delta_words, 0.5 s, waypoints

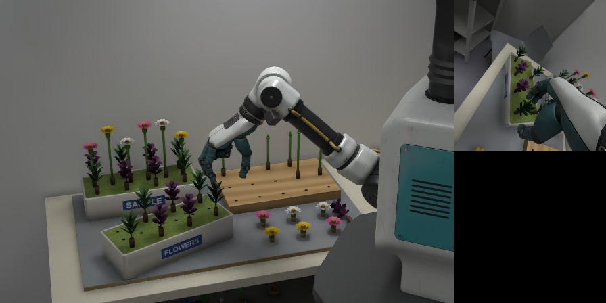R -18 803 1455, 0 100 0, -99 0 -11, 50, tips 15 14 124, 24 80 125, 6 79 125, -10 40 66, -21 39 60. Base. Camera 989, -1 46 89, 100 2 0

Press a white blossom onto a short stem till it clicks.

R left 4 down 1 near 1 tipaway 0 open 1t500500500i500500500m500500499r500500500l500500500 B499498501
